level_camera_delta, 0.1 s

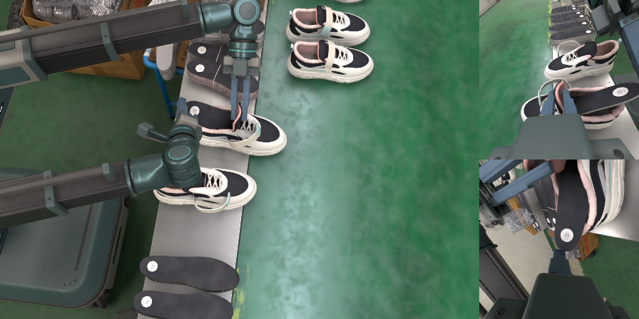R -140 942 489, -11 53 84, -46 72 -52, 0. L -4 965 469, -6 63 -78, -99 6 12, 14. Camera 1087, 0 94 35, 100 0 0

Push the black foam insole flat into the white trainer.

R504504501497499499500 L500500500500500500496
